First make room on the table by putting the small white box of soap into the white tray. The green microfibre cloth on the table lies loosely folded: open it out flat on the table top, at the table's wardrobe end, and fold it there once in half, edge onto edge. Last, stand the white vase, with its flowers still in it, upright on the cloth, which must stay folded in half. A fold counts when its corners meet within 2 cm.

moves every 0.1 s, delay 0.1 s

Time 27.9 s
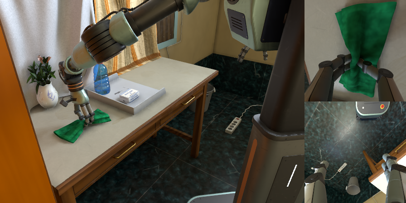C530 R638607556500600500401500486126t500425646i512574647m488574647e649575482 L430643452515598488423519561008t500513643i512487646m488487645e468545408

Lt500502501i500499500
Li500499500m500499501
Lt500502501
hold
L502499499500500499500t500504501i500498500m500498500
L502498498t500507501i500494500m500495500
L502498498499500499500t500509501i500492500m500492500
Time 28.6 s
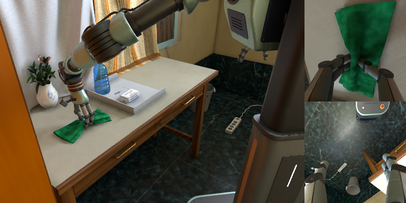C530 R638607556500600500401500486126t500425646i512574647m488574647e649575482 L430643452515598488423519561013t500515644i512485646m488485646e468545408

L503498497t500508501
L504499497t500507501
L504499497t500506501
Lt500505501
hold
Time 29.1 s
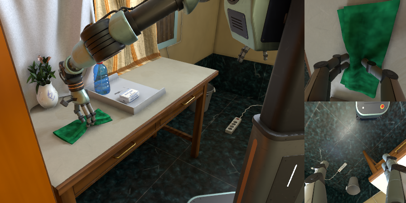C530 R638607556500600500401500486126t500425646i512574647m488574647e649575482 L432642451516598487423520560029t500524645i512478646m488477647e468544407

hold
L501500499t500509501i500495501m500495500
L502500498
L503500498500499499500t500509501i500496500
L503500498t500508501
L502500498500500499500
Lt500505501
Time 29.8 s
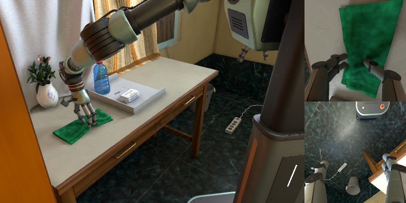C530 R638608556500600500401500486126t500425646i512574647m488574647e649575482 L432642451517598488423521560039t500529645i512473647m488473647e468543407

Lt500503500m500501500
Lt500500501i500501500
Lt500499500
Lm500501500
L501501499500500500500t500504500i500494500m500495500
L502500497501500502500t500506500m500494500
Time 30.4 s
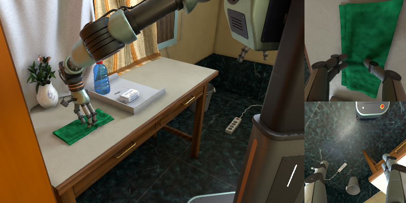C530 R638608556500600500401500486126t500425646i512574647m488574647e649575482 L432642451517598488423521560038t500529645i512473646m488473647e467543407

L503500496503500505500t500507501
L504501495504500506500t500507501
L504501496505500507500t500506501
L503502497506500507500
L503502498505500506500
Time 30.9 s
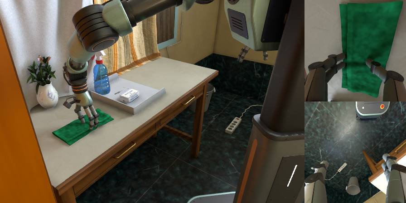C530 R638607556500600500401500486126t500425646i512574647m488574647e649575482 L433642449507600494421509561050t500535645i512468646m488468647e465535402

L502502498505500505500
L502502499504501504500t500502501
L502500499502501503500i500501500m500501500
L501500499501500501500t500496500i500503500m500503500
Lt500492498i500506499m500506499
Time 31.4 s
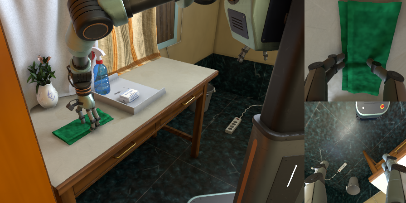C530 R638607556500600500401500486126t500425646i512574647m488574647e649575482 L434643449498600501422498562051t500536646i512468646m488468647e462527402

Lt500490498i500506499m500507499
Lt500494499
hold
Lt500499501
Lt500500501i500500501m500500501
L500498498498500498500t500501501
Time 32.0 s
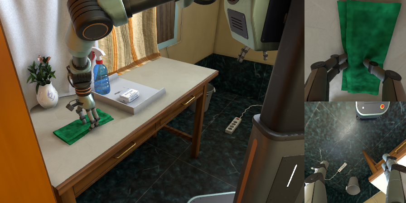C530 R638607556500600500401500486126t500425646i512574647m488574647e649575482 L433643449499600501421498562036t500528645i512474645m488475646e462527402

L500498499496500495500i500501501
L499498499495500494500
L500498499495500494500
Lm500501500
L502499499
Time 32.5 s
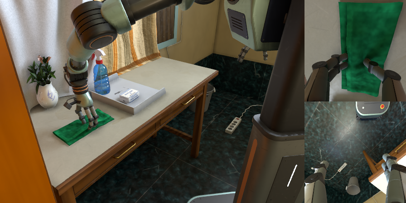C530 R638607556500600500401500486126t500425646i512574647m488574647e649575482 L433643449507600495422509562037t500528645i512475647m488474646e464533402

hold
hold
hold
L499500500t500496499i500503499m500503499
L496500501499500499500t500490498i500507498m500507498
L496500502499500498500t500485496i500511497m500511497
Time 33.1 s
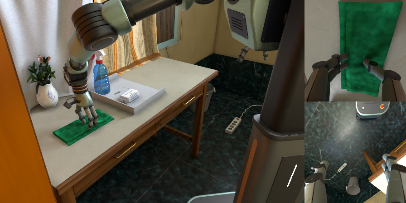C530 R638608556500600500401500486126t500425646i512574647m488574647e649575482 L433643450507600494422509562033t500526645i512476646m488477646e464534402

L497499502498500497500t500486496i500511497m500511497
L498498501498500497500t500489497i500509498m500509498
L499497501498500498500t500493499i500507499m500507499
L498496502498500498500t500495499i500506499m500506499
L498496502498500497500t500495499i500506499m500506499
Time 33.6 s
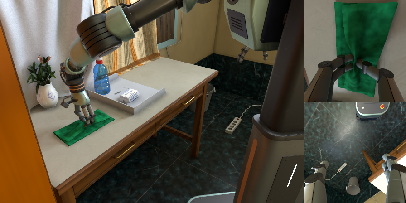C530 R638607556500600500401500486126t500425646i512574647m488574647e649575482 L431643451512599491422515561002t500509641i512490643m488490643e466540404

L498496501498500498500t500495499i500505499m500505499
L498495501498500499500t500495499i500505499m500505499
L499497501t500494498i500506499m500506499
L499499501
L499499501t500493497i500507498m500507498
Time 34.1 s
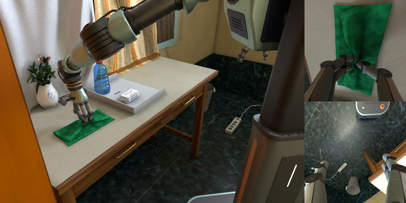C530 R638607556500600500401500486126t500425646i512574647m488574647e649575482 L430641452515598488423519561000t500508642i512492644m488492644e467544408

Lt500492497m500507498
hold
Li500507498
Lt500491496m500508497
Li500508497
hold
Lm500508497
L500497500501500501500
L498489501502500502500t500490496
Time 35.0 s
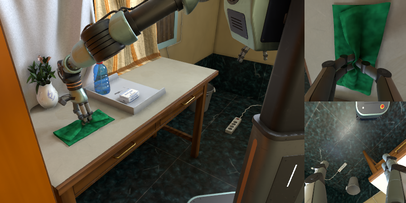C530 R638608556500600500401500486126t500425646i512574647m488574647e649575482 L429641452515598488423519561000t500508642i512493645m488493645e468544408

L495480503503500503500
L492476507504500505500i500508497
L489477510506500506500m500509497
L486482513506500507500m500509496
L482488515507500508500t500489495i500509496
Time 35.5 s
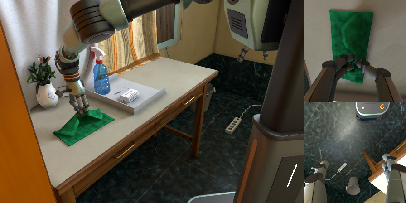C530 R638607556500600500401500486126t500425646i512574647m488574647e649575482 L424632456506600495422508562000t500508643i512493645m488493645e462531407

L480498515507499508500m500509496
L480506514507499509500
L483514514507500508500
L485518511506500507500
L490519508505500506500
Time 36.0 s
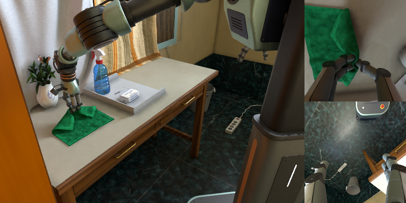C530 R638607556500600500401500486126t500425646i512574647m488574647e649575482 L413635464492599507422489561000t500508643i512493645m488493645e464536408

L494517505504500505500
L498509502502500503500
hold
L501498499500500501500
hold
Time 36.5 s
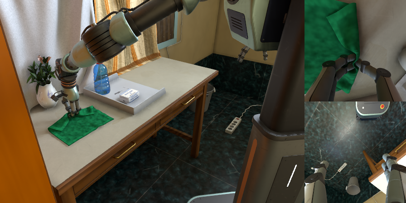C530 R638607556500600500401500486126t500425646i512574647m488574647e649575482 L411641467486598511422482560000t500508643i512494645m488493645e468545410

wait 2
Lt500495497i500503498m500503498
Lt500506501i500493501m500493501
Lt500513502i500486501m500486501
Lt500515503i500485502m500486502
Lt500509502i500490501
Li500496500m500496500
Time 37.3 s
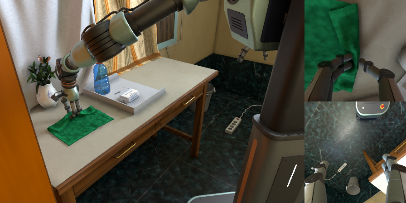C530 R638608556500600500401500486126t500425646i512574647m488574647e649575482 L411641467486598511422482560020t500519645i512482646m488482646e468545410

Lt500501500i500499500
L500499500
L496498504502500503500
L491497507504500506500
L489497509505500507500
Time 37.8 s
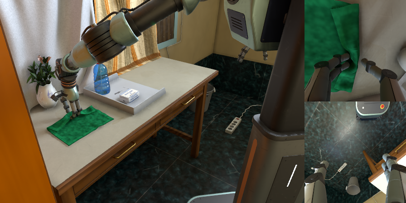C530 R638607556500600500401500486126t500425646i512574647m488574647e649575482 L410641468485598512423480560027t500523646i512478646m488478646e468546410

L488497510506500507500
L488493510506500506500
L489487509505501506500
L497478501502500503500
L510474492498500499500
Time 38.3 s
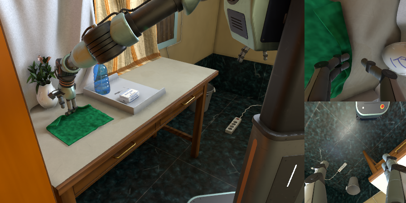C530 R638608556500600500401500486126t500425646i512574647m488574647e649575482 L403638473473594521426466558027t500523646i512478646m488478646e468546411

L526484479493500493500
L536496470489500489500
L534502472489499488500
L527501478490499490500
L523501481490500490500
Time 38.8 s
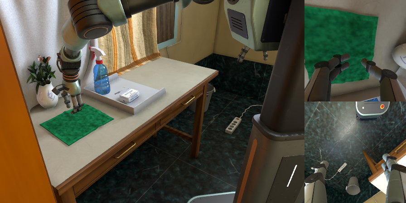C530 R638607556500600500401500486126t500425646i512574647m488574647e649575482 L415633463485598509423482561027t500523646i512478646m488478646e461527406

L522501480490500490500
L529502475489500489500
L535502470487500488500
L531502473489500490500
L522501481493500493500
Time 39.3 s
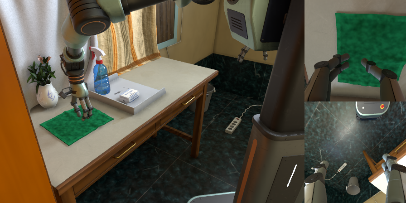C530 R638607556500600500401500486126t500425646i512574647m488574647e649575482 L430635451504599489422510561027t500523646i512478646m488478646e461525406

L512500489496500496500
hold
L501498499
hold
hold
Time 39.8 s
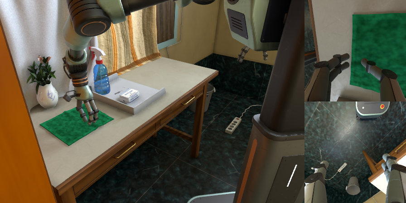C530 R638608556500600500401500486126t500425646i512574647m488574647e649575482 L435635446511598482423520560027t500523646i512478646m488478646e461525405

hold
L502507499505500503500
L502516500509500505500
L502517500510501506500
L502513500510501505500
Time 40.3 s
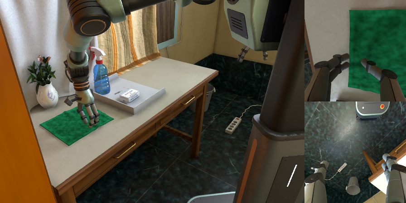C530 R638608556500600500401500486126t500425646i512574647m488574647e649575482 L436640446507599490422511562027t500523646i512478646m488478646e461525404

L501508499507501504500
L501504499504500502500
L501502499502500501500
L501500499
hold
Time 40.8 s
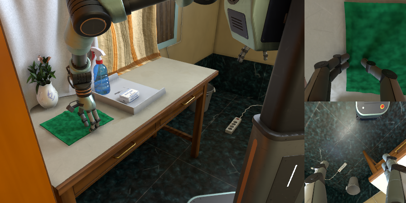C530 R638608556500600500401500486126t500425646i512574647m488574647e649575482 L435644446501600499422501563027t500522645i512478646m488478646e461524402

hold
L499500500t500496500i500504500m500504500
L498501502t500495500
L498501502i500505500m500504500
L499501501t500496500i500504500m500504500
L498501500t500497500i500504500m500504500
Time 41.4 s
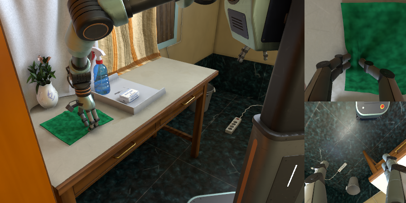C530 R638607556500600500401500486126t500425646i512574647m488574647e649575482 L434644448501600499422501563017t500517645i512483646m488482646e462527402

L498501500t500497501i500504501m500504501
L498500501499500500500t500497501i500504501m500504501
L498500501t500497501i500504500m500504500
L498500500499500499500t500496501i500506500m500505500
L499500500t500496501i500506500m500505500
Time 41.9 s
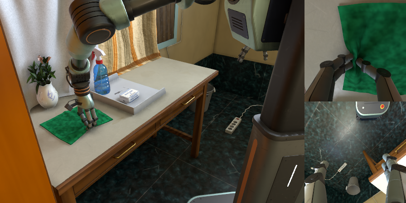C530 R638608556500600500401500486126t500425646i512574647m488574647e649575482 L433644449502600498422502563005t500510645i512488647m488488647e463530401

Lt500496500i500505500m500505500
L501500499t500495500i500506500m500506500
Lt500497500i500507500m500506500
Lt500499499i500508499m500507499
Lt500497499i500505498m500504498
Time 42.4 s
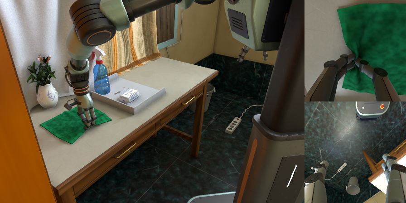C530 R638607556500600500401500486126t500425646i512574647m488574647e649575482 L433643449502600498422503563000t500508647i512492649m488492648e463531401

Lt500490496i500508496m500508496
L499500499t500484493i500512494m500512495
L495494503t500480490i500516492m500515493
L491486507
L487480511
L485478512499499500500
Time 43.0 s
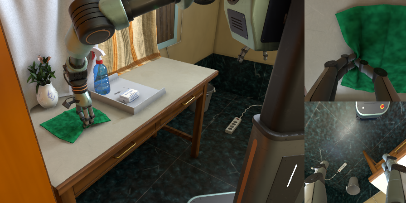C530 R638607556500600500401500486126t500425646i512574647m488574647e649575482 L430641451502600498422503563000t500507646i512494648m488493648e463529403

L483480514500499501500
L482485515502500502500
L481493515504500504500
L480499515506500506500
L481507515506500507500
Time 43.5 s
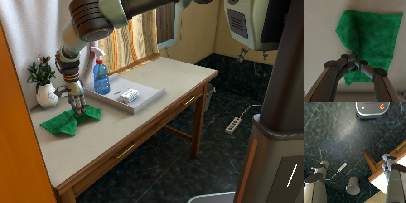C530 R638607556500600500401500486126t500425646i512574647m488574647e649575482 L421633459500600500422500563000t500507646i512494648m488493648e462530406

L483513513505500506500
L489517510505500506500
L493515506504500506500
L497509502
hold
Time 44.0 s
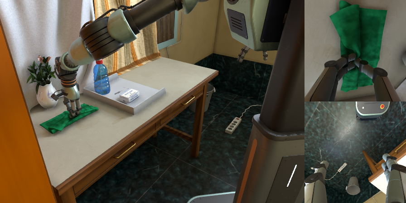C530 R638608556500600500401500486126t500425646i512574647m488574647e649575482 L412640465489599509423486562000t500507646i512494648m488493648e467544409

hold
hold
L501498500t500485492i500512494m500512494
Lt500498496i500501497m500501497
Lt500513499i500487499m500488499
Lt500518500i500483500m500484500
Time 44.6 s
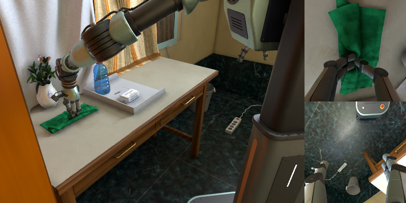C530 R638608556500600500401500486126t500425646i512574647m488574647e649575482 L412641466488599509423485562000t500508645i512493646m488492646e468545410

Lt500518501i500483500m500484500
Lt500509500i500491500m500491500
Lm500497500
hold
L499499501502500501500t500499500
L495499504503500503500
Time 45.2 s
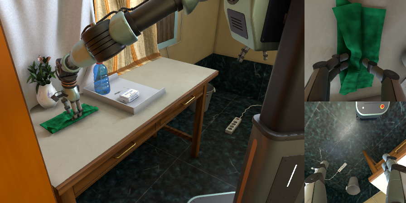C530 R638607556500600500401500486126t500425646i512574647m488574647e649575482 L412641466488599509423485562032t500526645i512476646m488476646e468545410

L491498506505500506500
L490498508506500507500
L489497509506501507500
L489496510506501508500
L491491508506500507500
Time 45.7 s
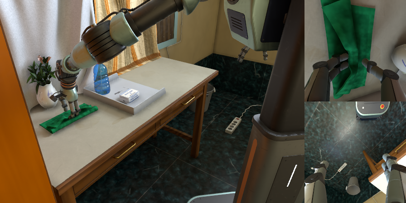C530 R638607556500600500401500486126t500425646i512574647m488574647e649575482 L407641470479596518425473560032t500525645i512476646m488476646e468546410

L494482505504500505500
L500473499501500501500
L508469492497500496500
L514474489493500493500
L515482490491500491500
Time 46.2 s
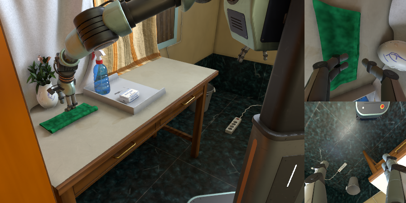C530 R638607556500600500401500486126t500425646i512574647m488574647e649575482 L405631471474594521427467559032t500525645i512476646m488476646e463533407

L511490493493500492500
L505495496496500496500
hold
L501498499500500500500
hold
